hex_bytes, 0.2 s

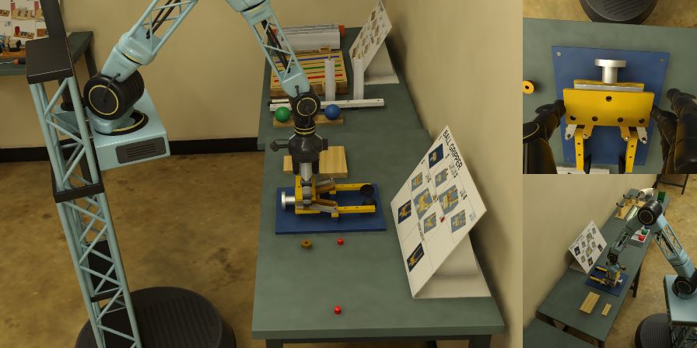R 60 1021 1602, -1 100 0, 4 0 100, 126, tips 0 -78 176, 30 95 176, 0 71 179, -30 95 177. Camera 1113, -4 52 85, 100 7 0

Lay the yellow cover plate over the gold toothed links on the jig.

7FD7FF84780080080044E800800800800800800800800800800800800
